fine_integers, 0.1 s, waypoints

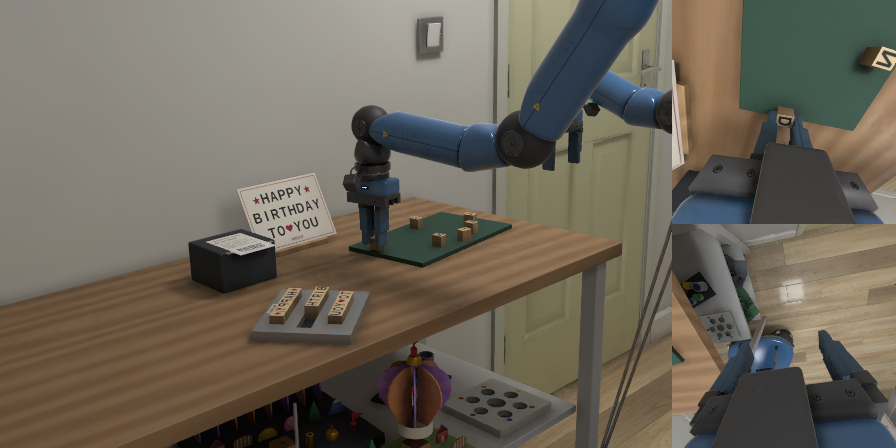R 549 -291 98, 0 0 -100, 0 -100 0, 94. L 582 294 37, 0 0 -100, -99 -14 0, 22. Base. Camera -536 1363 505, 73 -63 -27, -66 -75 -4
54947,-29113,9757,31415,-1,-9,9400,58202,29436,3704,23743,-20571,-79,2152,0,0,0

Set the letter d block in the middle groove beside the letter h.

54917,-29105,9803,31415,-1,-4,9400,58131,29543,6279,23823,-20501,11,49,-14,41,2
